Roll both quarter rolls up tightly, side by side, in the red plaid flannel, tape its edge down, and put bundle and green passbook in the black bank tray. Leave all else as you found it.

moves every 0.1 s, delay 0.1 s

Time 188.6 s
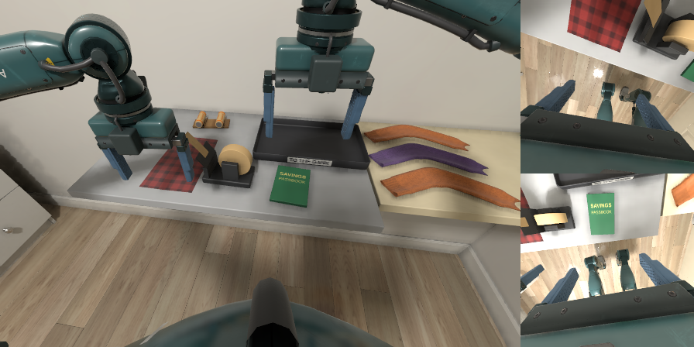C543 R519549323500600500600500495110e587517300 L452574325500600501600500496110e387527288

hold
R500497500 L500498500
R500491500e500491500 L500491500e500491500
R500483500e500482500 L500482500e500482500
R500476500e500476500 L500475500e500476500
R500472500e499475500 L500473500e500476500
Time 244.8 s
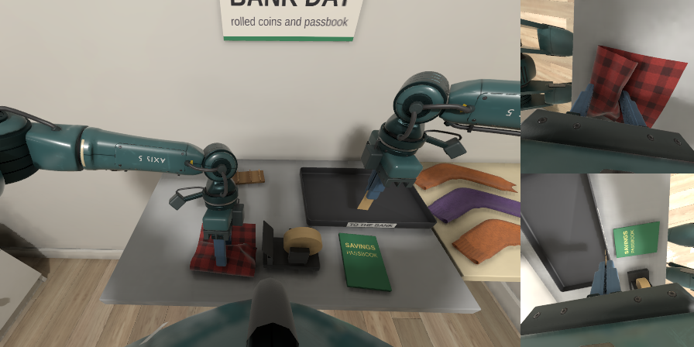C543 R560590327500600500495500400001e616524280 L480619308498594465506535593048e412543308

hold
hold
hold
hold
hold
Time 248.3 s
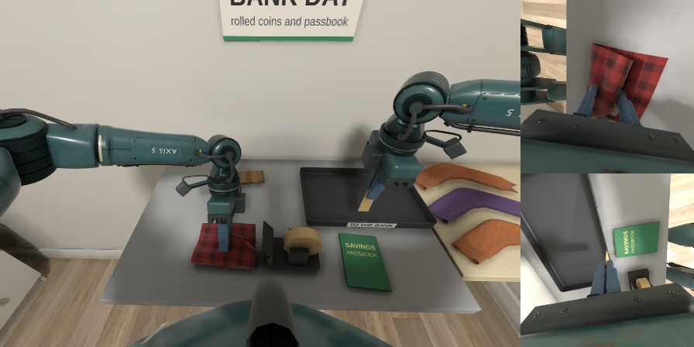C543 R560590327500600500495500400001e616524280 L480619315498590457505543590036e416545309

L500502503
hold
hold
hold
L500497500496500500500
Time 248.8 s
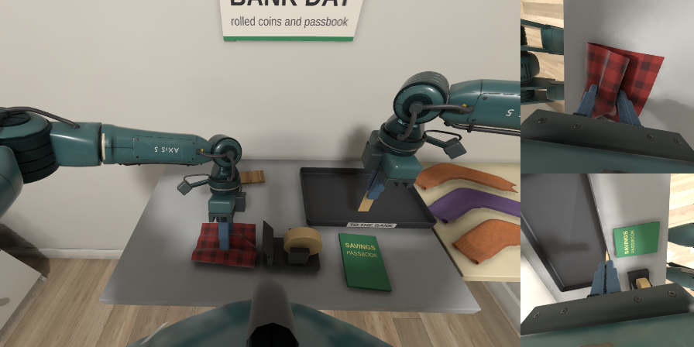C543 R560590327500600500495500400001e616524280 L480620316498590457505543590036e417544309

L501494499493500500503
L501495496496500500500
L500497493503500500508
L499499492508500500500
L499500492510500500513
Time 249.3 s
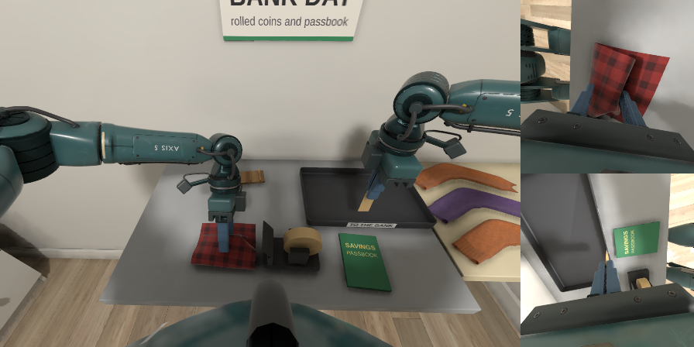C543 R560590327500600500495500400001e616524280 L480618314498589455505545589047e417544309

L499501493511500499500
L499502493513500499516
L500504496516500499500
L500506498518500499510
L499508500520499499500
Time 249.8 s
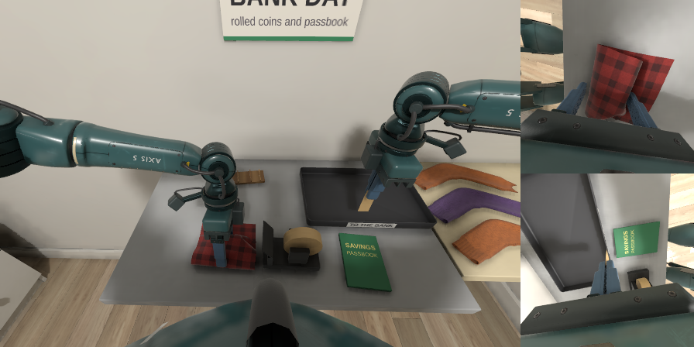C543 R560590327500600500495500400001e616524280 L480619311499598481506519598079e411539307

L499507501519499499500
L500504502512500500500
L501501503505500500487
hold
L500500501
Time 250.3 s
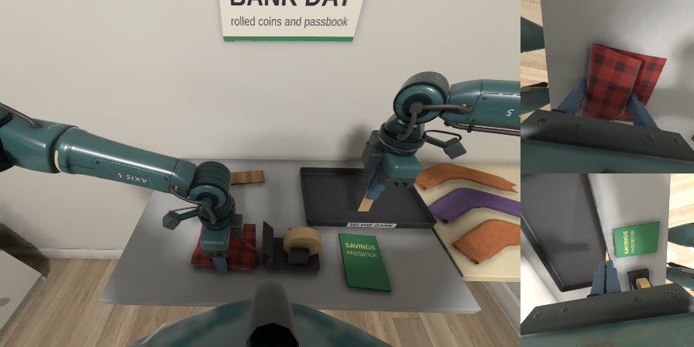C543 R560590327500600500495500400001e616524280 L480621312500600500506500600069e410538306

hold
hold
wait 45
L500500500500500500490
L500500500500500500490
L500500500500500500490
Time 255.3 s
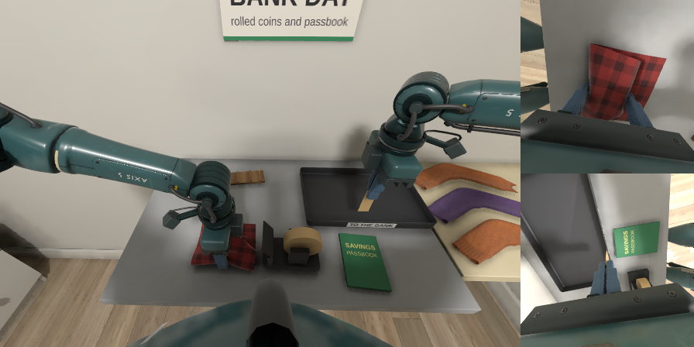C543 R560590327500600500495500400001e616524280 L480621312500600500506500600058e410538306

L500500500500500500491
hold
hold
L500501500
L500501500500500500506
hold
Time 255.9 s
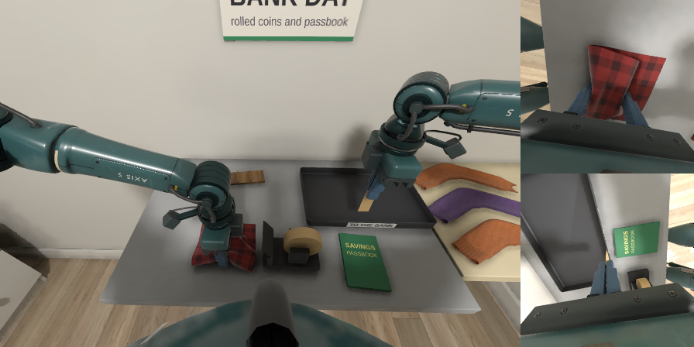C543 R560590327500600500495500400001e616524280 L480621312500600500506500600052e410538306

L500503500
L500505500
hold
hold
hold
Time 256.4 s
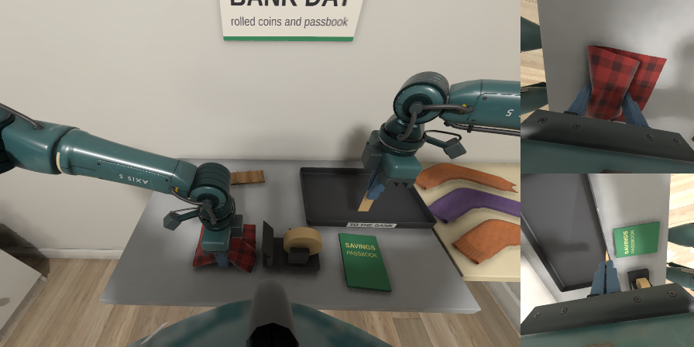C543 R560590327500600500495500400001e616524280 L480622312500600500506500600052e410539306

hold
hold
hold
hold
L500499502497500500515
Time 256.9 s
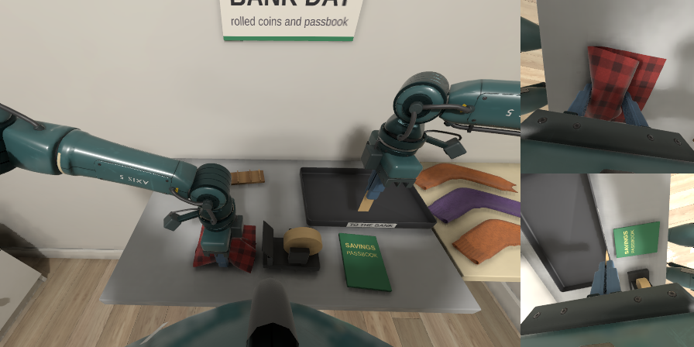C543 R560590327500600500495500400001e616524280 L480622312500600500506500600052e410539306

L500497504493500500503
L501497505492500500500
Re500500500 L501497505492500501500e505498502
L501497505492500501500e504499502
L500497505492500500500e503501502
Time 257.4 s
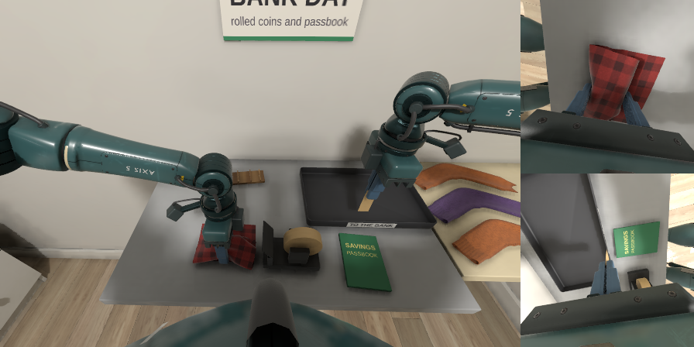C543 R560590327500600500495500400001e616524280 L480621313499599490506510599055e411539307

L500498504492500500500e503503502
L500498505492500500500e504502502
L501498503
hold
hold
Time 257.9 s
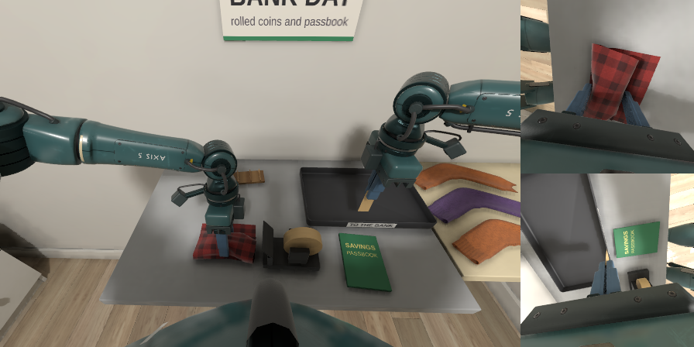C544 R560590327500600500495500400001e616524280 L480620316499597477505523597055e413540308

hold
hold
hold
L500496500504500500509
L500492500509500500500
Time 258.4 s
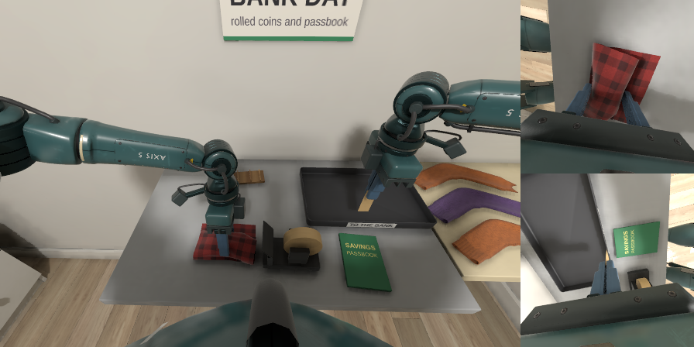C543 R560590327500600500495500400001e616524280 L480620316499597477505523597055e413540308

L499483499515500499500
L499478498518500499460
L499484495512500500460
L500495493505500500460
L499501492500500500460
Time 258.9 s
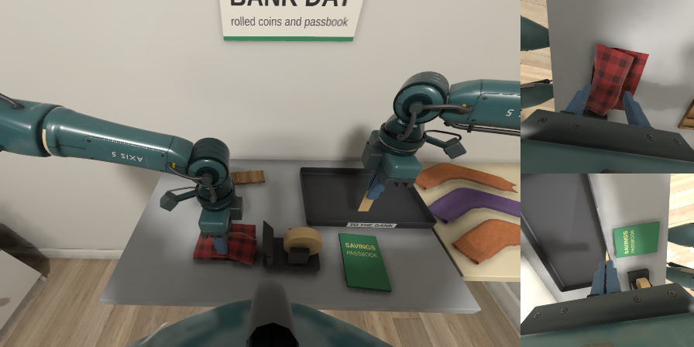C543 R560590327500600500495500400001e616524280 L480612315500600499506501600054e410532306

L499501491
L499501491
L500502491
L500509495
L500514500
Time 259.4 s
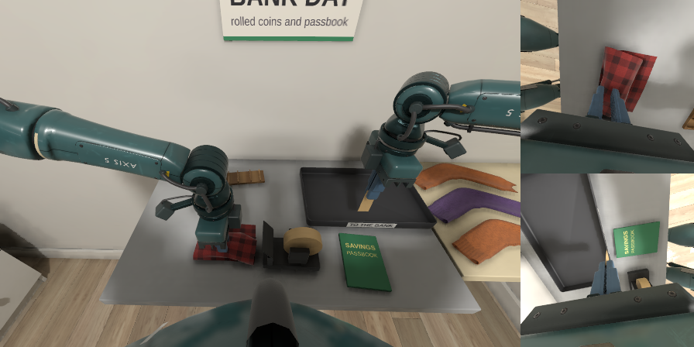C543 R560590327500600500495500400001e616524280 L480613310500600500506500600014e409532305

L501511510
L501504519
L501502523
L502501524
L502502525500500500497
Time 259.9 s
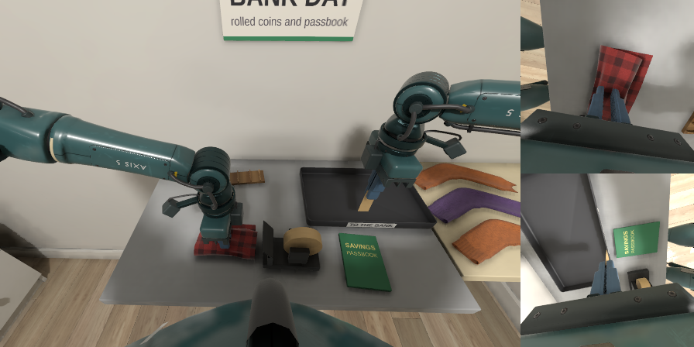C543 R560590327500600500495500400001e616524280 L480616316500600499506501600014e410535306

L502503525
L502503524e507499503
L502503524
L502502524
L501501523
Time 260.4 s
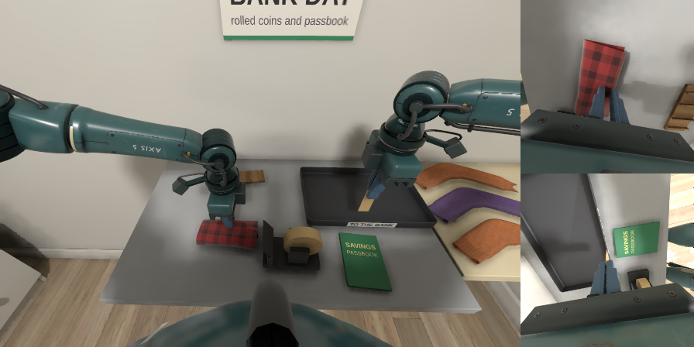C543 R560589327500600500495500400001e616524280 L481616329500600500506500600011e414534308

L500493511500500500503
L500485497
L499486476
L498495462
L497500471
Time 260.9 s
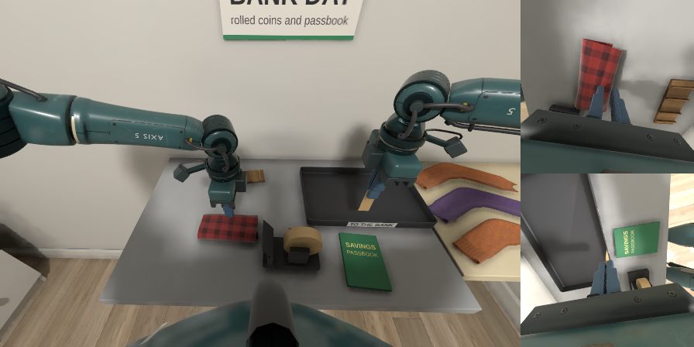C543 R560589327500600500495500400001e616524280 L481612330500600500506500600014e413533308

L499501488
hold
hold
L500504495500500500494
L500508491
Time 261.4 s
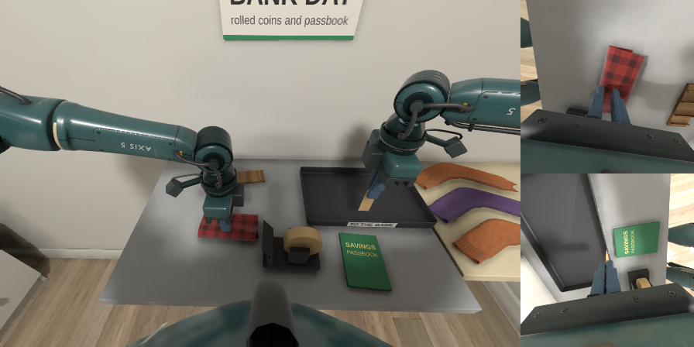C543 R560589327500600500495500400001e616524280 L481612323500600500506500600014e411532306

L499511493
L500510499
L500507510
L501503520
L502503525
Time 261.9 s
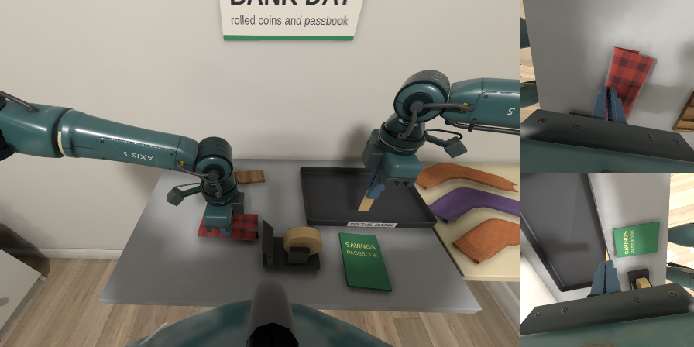C543 R560589327500600500495500400001e616524280 L481616322500600500506500600005e411534307

L502502525
L502502525
L502503526e510500504
L502503526
L502501524
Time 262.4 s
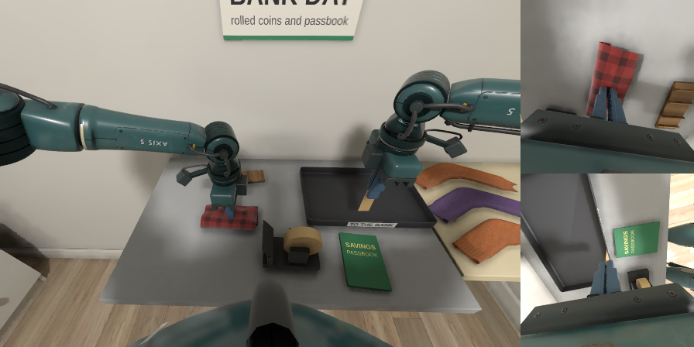C543 R560589327500600500495500400001e616524280 L481616335500600500506500600005e416536309

L501492514
L500484501
L498485480
L497493465
L498499472
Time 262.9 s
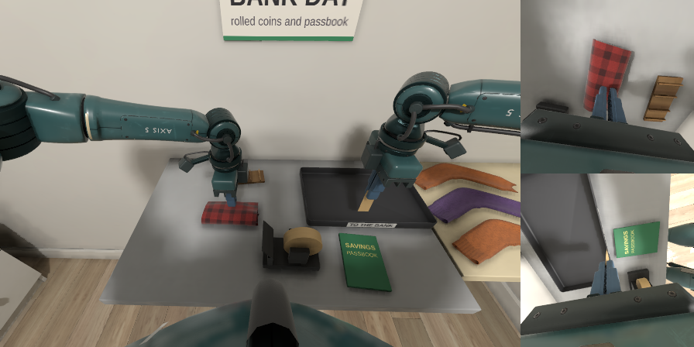C543 R560590327500600500495500400001e616524280 L481612338500600500506500600005e416534309

hold
hold
hold
hold
L500505500
